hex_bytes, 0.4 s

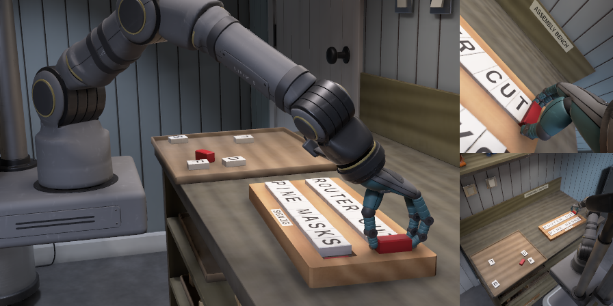R 217 326 845, 0 100 0, 98 0 18, 41, tips 12 12 104, 17 65 105, 3 65 105. Base. Camera 369, -1 23 97, 100 3 0

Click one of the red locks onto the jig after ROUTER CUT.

7FE8077E8800800800A8F7D06088A68059228567F98A5832800800800
